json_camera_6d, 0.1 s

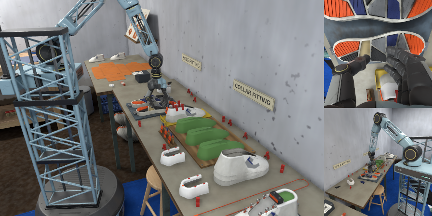R -26 -25 1553, 3 90 44, 97 -13 22, 44, tips 0 -34 176, 30 30 177, 0 34 178, -30 29 178. Base. Camera 717, -3 -90 -44
{"arm": {"position": [-0.026, -0.025, 1.553], "rotation": [-0.252, -0.418, 0.873, 0.967, -0.134, 0.215], "gripper": 0.044, "thumb": [0.000, -0.034, 0.176], "index": [0.030, 0.030, 0.177], "middle": [0.000, 0.034, 0.178], "ring": [-0.030, 0.029, 0.178]}, "base": [0.000, 0.000, 0.000]}

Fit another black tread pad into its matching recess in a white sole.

{"arm": {"position": [-0.026, -0.025, 1.553], "rotation": [-0.252, -0.418, 0.873, 0.967, -0.134, 0.216], "gripper": 0.055, "thumb": [0.000, -0.039, 0.176], "index": [0.030, 0.036, 0.177], "middle": [0.000, 0.040, 0.177], "ring": [-0.030, 0.035, 0.178]}, "base": [0.000, 0.000, 0.000]}
